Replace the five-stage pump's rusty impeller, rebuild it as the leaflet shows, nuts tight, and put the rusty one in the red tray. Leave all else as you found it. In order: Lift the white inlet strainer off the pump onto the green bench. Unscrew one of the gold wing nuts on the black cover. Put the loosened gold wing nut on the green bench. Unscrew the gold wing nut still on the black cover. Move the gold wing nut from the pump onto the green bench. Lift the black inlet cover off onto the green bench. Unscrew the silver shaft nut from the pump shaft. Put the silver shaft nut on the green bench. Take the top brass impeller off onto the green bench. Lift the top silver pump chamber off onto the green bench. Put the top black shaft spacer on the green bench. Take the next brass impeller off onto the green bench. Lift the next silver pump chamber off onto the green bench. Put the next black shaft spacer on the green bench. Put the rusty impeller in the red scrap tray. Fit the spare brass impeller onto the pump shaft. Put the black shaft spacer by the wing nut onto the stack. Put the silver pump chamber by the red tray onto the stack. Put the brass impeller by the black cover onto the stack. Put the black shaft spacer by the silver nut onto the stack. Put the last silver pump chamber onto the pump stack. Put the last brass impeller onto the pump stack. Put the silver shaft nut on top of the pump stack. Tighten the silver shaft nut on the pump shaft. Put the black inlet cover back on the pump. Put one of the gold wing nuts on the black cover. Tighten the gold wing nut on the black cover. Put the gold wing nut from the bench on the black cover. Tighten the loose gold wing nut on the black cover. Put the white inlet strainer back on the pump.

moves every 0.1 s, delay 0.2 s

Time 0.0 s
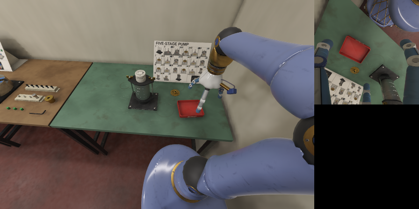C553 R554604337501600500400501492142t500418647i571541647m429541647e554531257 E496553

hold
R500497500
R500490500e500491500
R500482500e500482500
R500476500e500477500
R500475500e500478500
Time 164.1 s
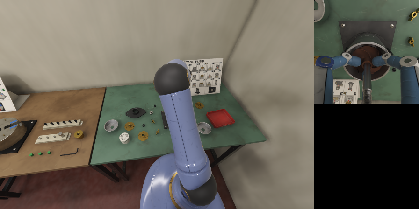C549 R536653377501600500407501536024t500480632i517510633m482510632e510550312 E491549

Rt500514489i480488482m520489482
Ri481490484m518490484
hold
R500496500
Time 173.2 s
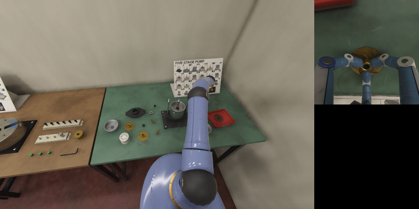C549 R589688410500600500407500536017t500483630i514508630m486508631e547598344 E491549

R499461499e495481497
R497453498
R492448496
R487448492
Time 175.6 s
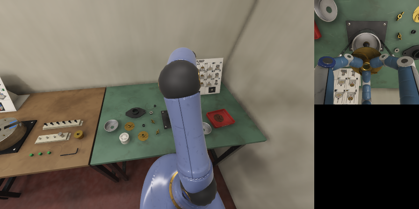C549 R536631377500600500407500536017t500483631i514508630m486508631e513543302 E491549

R499505501e495503503
R499510501
R499511500
R500510500
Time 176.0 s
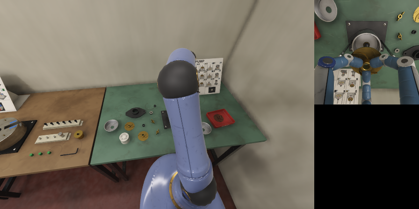C549 R536632377500600500407500536017t500483631i514508630m486508631e513544303 E491549

R501509499
R500510500
R500514500
R500519500
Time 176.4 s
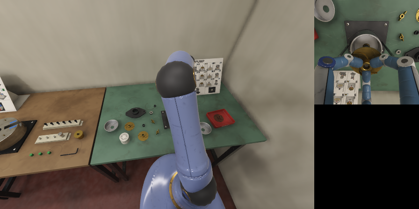C549 R536637377500600500407500536017t500483631i514508630m486508631e512545305 E491549

R500522500
R501523500
R501522500
R500521500i485491487m516488485
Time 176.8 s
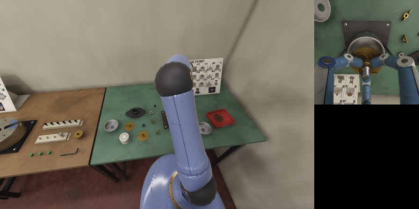C549 R536645377500600500407500536017t500483631i514507630m486508631e511547307 E491549

R500517500
R501512500
R501506500
hold
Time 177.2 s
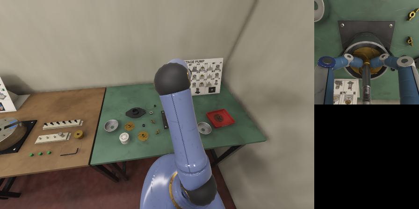C549 R536654377500600500407500536017t500483631i514507630m486507631e510550311 E491549

hold
R500500500t500509494i488493491m512491490
R500501500t500503498i496497497m505496497
Rt500499500i501500500m500500501
Rt500499500i501501500m499501500
Rt500498500i502501500m498501500
R500499500t500497500i502502500m497501499
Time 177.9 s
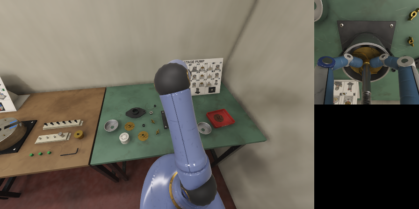C549 R536654377500600500407499536017t500482631i514507630m485507631e510550312 E491549

R500487500t500495500i504502500m496502500e497498495
R500473500i504502500
R500458500t500498501i503502501m497502501
R499449500t500499501
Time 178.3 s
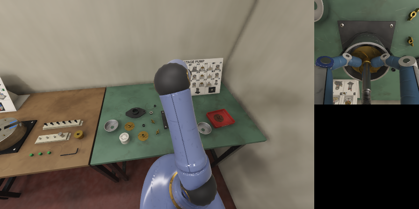C549 R536652377500600500407500536023t500479631i517509630m483509631e510550311 E491549

R497448499i501501502m499502501
R490454498t500500501i501501501
R477468494t500500501i501501501
R462482490e490494482
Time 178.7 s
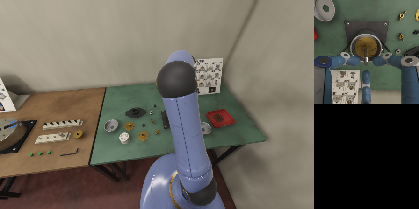C549 R535633377500600501407500536029t500477632i519511631m480511632e512544303 E491549

R452494487
R447500486
R447508486
R449515486
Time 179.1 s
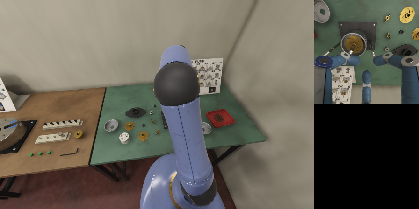C549 R521624373500600501407500536030t500477633i520511632m480512632e510541295 E491549

R453525487
R457533488e478509499
R463540490
R467544491
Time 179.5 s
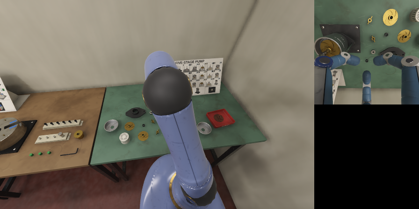C549 R498632367501600500407500536030t500477633i520511632m480512632e502542291 E491549

R471546492
R473547492
R475548493
R479547494e477521511
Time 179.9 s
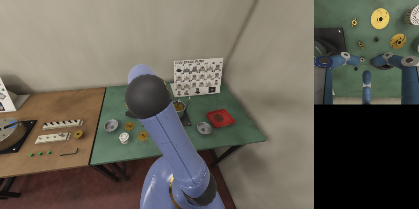C549 R486648364501600500407501536030t500477633i520511632m480512632e494546293 E491549

R486539497
R493529498
R498516499
hold
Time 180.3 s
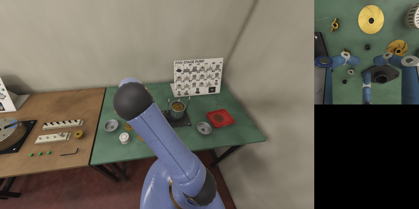C549 R476668362500600500407500536030t500477633i520511632m480512632e485556298 E491549

R500500500500500500500
hold
hold
R500510500
R500522500
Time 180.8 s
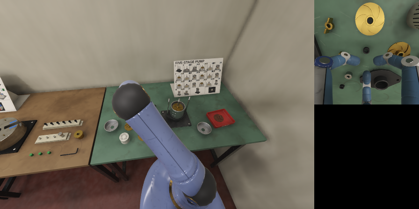C549 R476671361500600500407500536030t500477633i520511632m480512632e484557299 E491549

R501532501
R502536501
R501531500
R500522500
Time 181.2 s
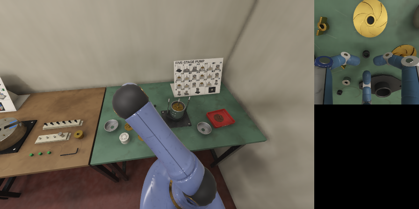C549 R476679362500600500407500536030t500477633i520511632m480512632e482561302 E491549

R500512500e495507503
hold
Rm499500501
hold
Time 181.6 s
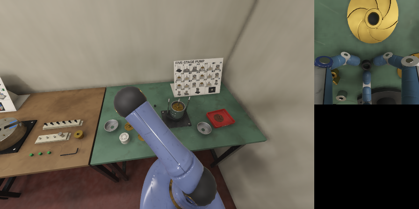C549 R476689362500600500407500536030t500477632i520511632m480512632e480566307 E491549

Rt500502501i498499501m502499501
Rt500508501i493496501m506496501
Rt500511500i490494500m510494500
Rt500502499i497498498m504498498
Rt500503497i494497495m507496495
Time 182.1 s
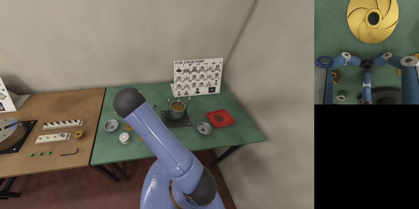C549 R476689362500600500407500536021t500482633i516509633m484510633e480566307 E491549

Rt500505495i491495492m509495492
Ri491496495m508495495
R501498499
R500488500t500505498i492496496m508495496
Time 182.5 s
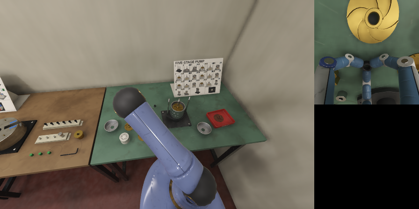C549 R476689362500600500407500536015t500485631i514507630m487508631e480567307 E491549

R500476500
R501463500m509496495
R503454501
R508449502
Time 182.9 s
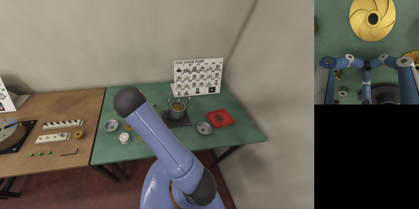C549 R476685362500600500407500536014t500485631i514507631m487507631e481564305 E491549

R513449504e517477482
R519450505e518479485
R523451506e520480488
R524452507e521481490
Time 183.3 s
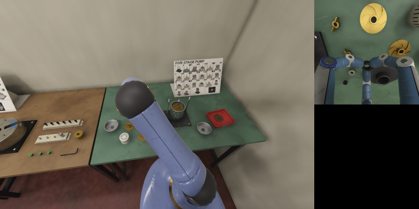C549 R479664363500600500407500536014t500485631i514507631m487508631e488553297 E491549

R525453507e521484491
R527454507e521486492
R530456508e521489494
R535462510e519491498
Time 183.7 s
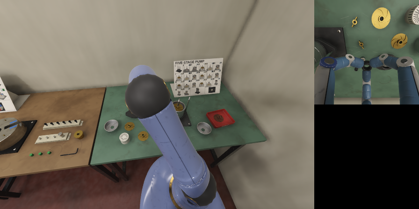C549 R491642365500600500407500536014t500485631i514507631m487508631e499543291 E491549

R541468512e518494502
R546476513e516497507
R549484513e514500511
R551492514500500500500e512502515
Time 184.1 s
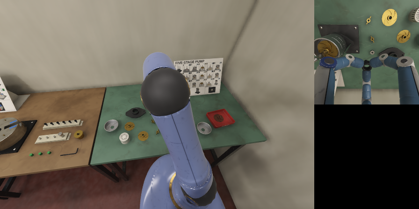C549 R504628369500600500407500536014t500485631i514507631m487508631e505541291 E491549

R552499514e510504518
R546507512
R537513509
R523519506
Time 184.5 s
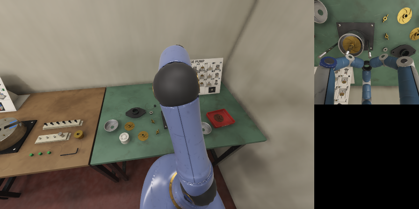C549 R527624375499600500407500536014t500485631i514507631m487508631e511542299 E491549

R512521503
R504514501
hold
hold
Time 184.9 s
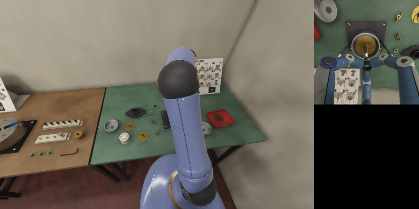C549 R536631377500600500407500536014t500485631i514507631m487508631e513544303 E491549

hold
R499505500
R500511500
R500512500
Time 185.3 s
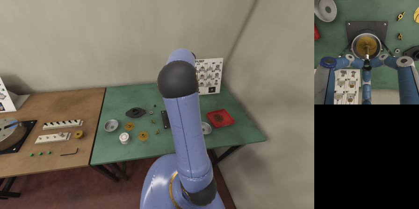C549 R536632377500600500407500536014t500485631i514507631m487508631e512544303 E491549

R500511500
R500511500i491496494m508495494
R500513500
R500517500
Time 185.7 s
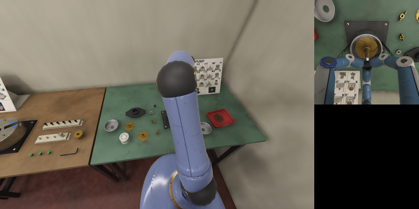C549 R536637377500600500407500536014t500485631i514507631m487507631e512545305 E491549

R501522499e494507508
R500524500
R500522500
R501516500
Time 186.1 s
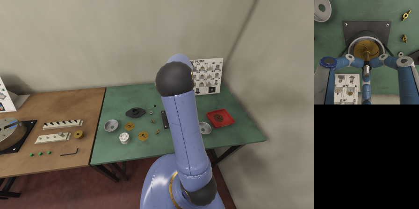C549 R536644377500600500407500536014t500485631i514507631m487507631e511547308 E491549

R500511500
R500506500
hold
hold
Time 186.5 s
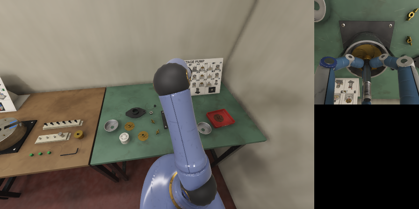C549 R536651377500600500407500536014t500485631i514507631m487507631e510550311 E491549

hold
R500500500t500502499i496498498m505498498
R500501500t500501500i499500500m501500500
Rt500499500i501500500m499500500
Rt500498500i501501500m499501500
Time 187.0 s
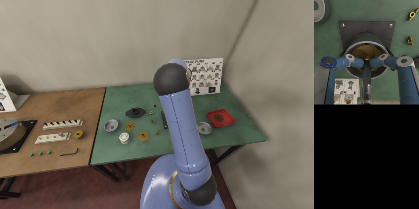C549 R536652377500600500407500536015t500485631i514507631m486507631e510550311 E491549

Rt500497499i501501499m498501499
R500498500t500497500i502501500m498501500
R500486500t500491500i508505500m492505500
R500471500t500486502i512508503m488507502
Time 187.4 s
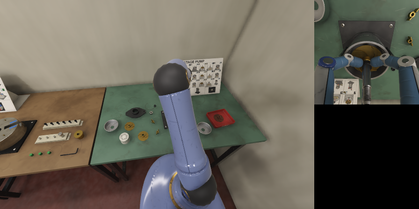C549 R536652377500600500407500536019t500482631i516508631m485508631e510550311 E491549

R500457500t500485506i516510509m485509508
R500449499t500483514i515509514m484509514
R505450497t500483513i517510512m484510512e506488482
R513457493t500483508i516509507m484510507
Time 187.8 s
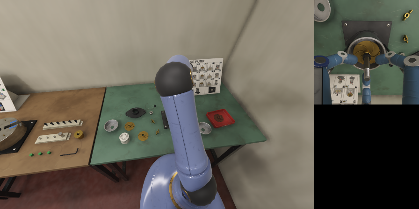C549 R536639377500600500407500536051t500467636i529517637m471516637e512545304 E491549

R527472486t500485502i516509502m485509502
R540485480t500485500i512507500m487508500
R544494477t500489500
R541498478
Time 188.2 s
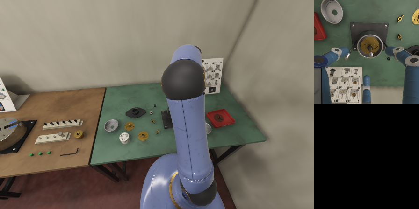C549 R542624374500600501407500536090t500448647i547527647m454527647e516541299 E491549

R532504483m498501500
R523511488
R521524489e501503508
R523535488
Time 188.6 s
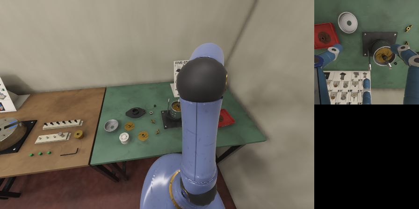C549 R559624365499600500407499536109t500437647i554531647m446532646e523538296 E491549

R526544487
R526547486
R525549486
R525549486
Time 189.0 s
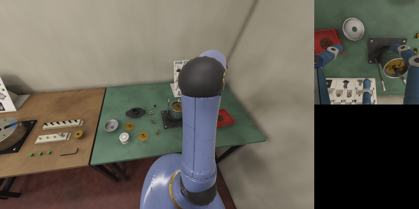C549 R568637361499600500407499536110t500437647i554531647m445532646e524540301 E491549

R523549487500501499500e511517527
R520548489e512519527
R514540492e512517522
R508529495
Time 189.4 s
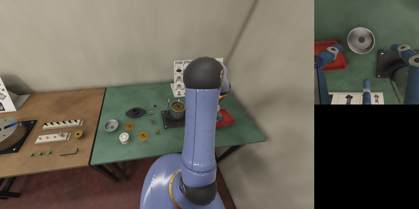C549 R578658355499600500407499536110t500437647i554531647m445532646e529546311 E491549

R503516498
hold
hold
hold
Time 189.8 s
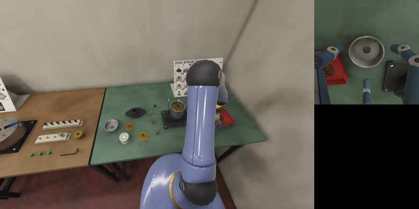C549 R582671353499600500407500537110t500437647i554531647m445532646e534552319 E491549

R499512499500500499500
R499525499
R499529499
R500524499
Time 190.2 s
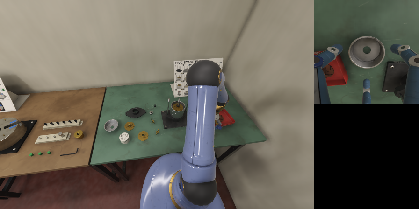C549 R582673353500600500407500536110t500437647i554531647m445532646e534553320 E491549

R500513499
R500504500
hold
hold
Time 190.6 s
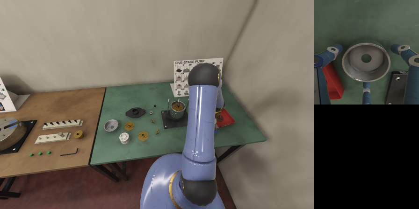C549 R581683352500600500407500537110t500437647i554531647m445532646e537557324 E491549

Rt500507500i495497500m505497500
Rt500513500i490494500m510494500
Ri489494500m511494500
Ri495498500m509495500
Rt500496500i497498500m504498500
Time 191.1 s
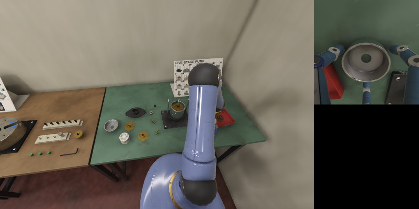C549 R581683352500600500407500536099t500444647i550529647m450529646e537557324 E491549

Rt500503500i488493500m512493500
Rt500511499i480488497m520488497
Rt500515499i477487496m523487496
hold
Ri478489496
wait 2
R500487500
R500473500
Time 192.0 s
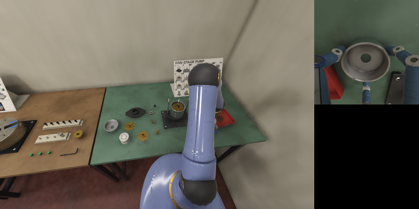C549 R581683352500600500407500536090t500445647i545525647m454526646e537557324 E491549

R499458501e486480480
R497449502e484478475
R493444504e484477471
R490444506e486479470
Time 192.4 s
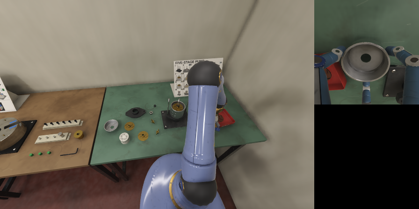C549 R581673352500600500407500536090t500445647i545525647m454526646e534552319 E491549

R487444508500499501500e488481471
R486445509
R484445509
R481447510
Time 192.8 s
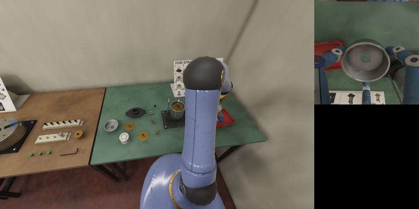C549 R577647355500600500407500536090t500445647i545525647m454526646e527541303 E491549

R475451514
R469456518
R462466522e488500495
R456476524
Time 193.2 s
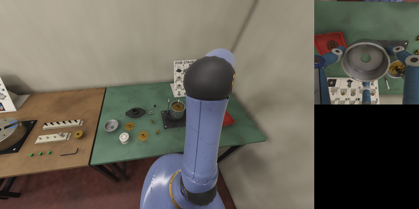C549 R570628359500600500407500536090t500445647i545525647m454526646e526538296 E491549

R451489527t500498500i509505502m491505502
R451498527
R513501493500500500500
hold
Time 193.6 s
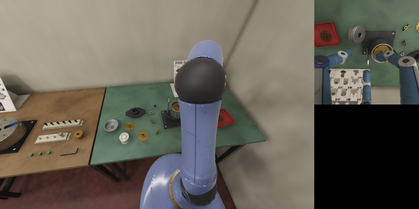C549 R552617368501600500407501536055t500458646i527516644m472516644e520538295 E491549

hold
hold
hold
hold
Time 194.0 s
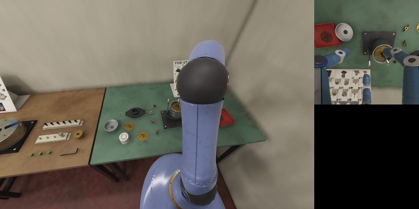C549 R555618367500600500407500536078t500453647i540523647m459524647e521538295 E491549

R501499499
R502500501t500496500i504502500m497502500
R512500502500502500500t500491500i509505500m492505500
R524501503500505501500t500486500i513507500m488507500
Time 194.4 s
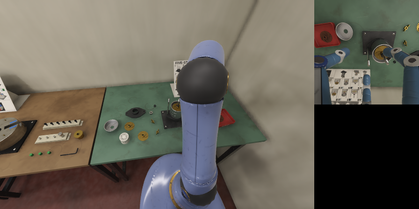C549 R555618367501600500407501536078t500453647i540523647m459524647e522537294 E491549

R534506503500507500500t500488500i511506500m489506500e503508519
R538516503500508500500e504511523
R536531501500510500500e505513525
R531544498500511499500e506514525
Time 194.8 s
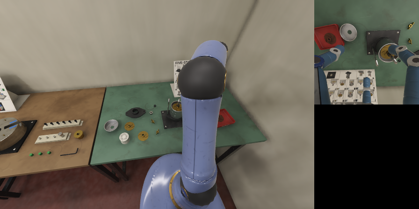C549 R566620368500600500410501543107t500438647i553530647m447531647e524541302 E491549

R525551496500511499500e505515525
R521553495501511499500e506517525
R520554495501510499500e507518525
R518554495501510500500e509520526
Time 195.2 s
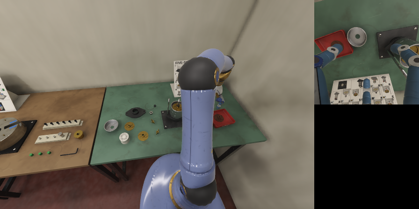C549 R577635367500600499416500555110t500437647i555531647m445532647e526546310 E491549

R516554495500509500500
R513551496500508499500
R508541497501505499500
R504529498501503499500
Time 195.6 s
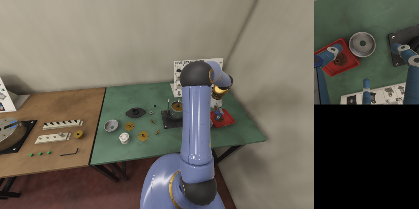C549 R585658365499600499425500566110t500437647i555531647m445532647e530555322 E491549

R501514499
R500504500
hold
hold
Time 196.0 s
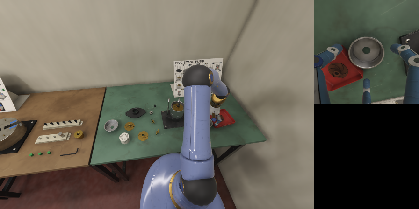C549 R587671365500600499428501570110t500437647i555531647m445532647e533560327 E491549

R499513500
R499525500
R500529500e505515512
R500524500e504513510
